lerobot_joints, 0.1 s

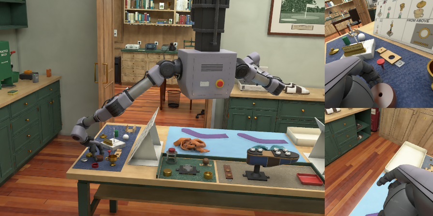R joints 17 64 111 44 -105 117, 480 -572 425, 41 24 -88, -9 -95 -30, 63, tips 15 -7 124, 25 99 126, 5 44 74, -11 40 66, -27 38 59. L joints -6 53 47 108 -71 -85, 237 584 20, -18 -26 -95, -82 57 0, 51, tips 15 -13 124, 23 -79 125, 5 -80 125, -11 -40 63, -27 -38 57. Torso joints 589. Base. Camera -1726 700 906, 93 -25 -27, -25 -97 3
{"right_j1.pos": 16.8, "right_j2.pos": 64.5, "right_j3.pos": 110.7, "right_j4.pos": 44.0, "right_j5.pos": -105.0, "right_j6.pos": 117.0, "right_grip.pos": 66, "right_thumb_x.pos": 15.0, "right_thumb_y.pos": -6.5, "right_thumb_z.pos": 124.3, "right_index_x.pos": 25.3, "right_index_y.pos": 99.5, "right_index_z.pos": 126.1, "right_middle_x.pos": 5.0, "right_middle_y.pos": 43.5, "right_middle_z.pos": 74.2, "right_ring_x.pos": -11.3, "right_ring_y.pos": 40.0, "right_ring_z.pos": 65.9, "right_little_x.pos": -27.0, "right_little_y.pos": 37.5, "right_little_z.pos": 59.2, "left_j1.pos": -6.2, "left_j2.pos": 52.9, "left_j3.pos": 47.3, "left_j4.pos": 108.2, "left_j5.pos": -71.4, "left_j6.pos": -84.8, "left_grip.pos": 53, "left_thumb_x.pos": 14.8, "left_thumb_y.pos": -13.3, "left_thumb_z.pos": 124.4, "left_index_x.pos": 23.4, "left_index_y.pos": -79.1, "left_index_z.pos": 125.3, "left_middle_x.pos": 5.0, "left_middle_y.pos": -79.8, "left_middle_z.pos": 125.2, "left_ring_x.pos": -11.4, "left_ring_y.pos": -40.3, "left_ring_z.pos": 62.7, "left_little_x.pos": -27.1, "left_little_y.pos": -37.7, "left_little_z.pos": 56.8, "t1.pos": 589.4, "forward.pos": 0.0, "left.pos": 0.0, "turn_left.pos": 0.0}

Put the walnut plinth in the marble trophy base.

{"right_j1.pos": 16.7, "right_j2.pos": 64.5, "right_j3.pos": 110.8, "right_j4.pos": 44.0, "right_j5.pos": -104.9, "right_j6.pos": 117.0, "right_grip.pos": 65, "right_thumb_x.pos": 15.3, "right_thumb_y.pos": -6.2, "right_thumb_z.pos": 123.9, "right_index_x.pos": 25.4, "right_index_y.pos": 99.5, "right_index_z.pos": 126.0, "right_middle_x.pos": 5.0, "right_middle_y.pos": 43.3, "right_middle_z.pos": 74.6, "right_ring_x.pos": -11.3, "right_ring_y.pos": 40.0, "right_ring_z.pos": 66.0, "right_little_x.pos": -27.3, "right_little_y.pos": 37.5, "right_little_z.pos": 59.3, "left_j1.pos": -7.8, "left_j2.pos": 53.8, "left_j3.pos": 49.5, "left_j4.pos": 109.4, "left_j5.pos": -70.7, "left_j6.pos": -83.7, "left_grip.pos": 38, "left_thumb_x.pos": 16.3, "left_thumb_y.pos": -30.4, "left_thumb_z.pos": 122.3, "left_index_x.pos": 22.4, "left_index_y.pos": -69.4, "left_index_z.pos": 124.4, "left_middle_x.pos": 5.0, "left_middle_y.pos": -70.0, "left_middle_z.pos": 123.4, "left_ring_x.pos": -11.4, "left_ring_y.pos": -40.3, "left_ring_z.pos": 60.0, "left_little_x.pos": -27.1, "left_little_y.pos": -37.7, "left_little_z.pos": 54.9, "t1.pos": 589.4, "forward.pos": 0.0, "left.pos": 0.0, "turn_left.pos": 0.0}
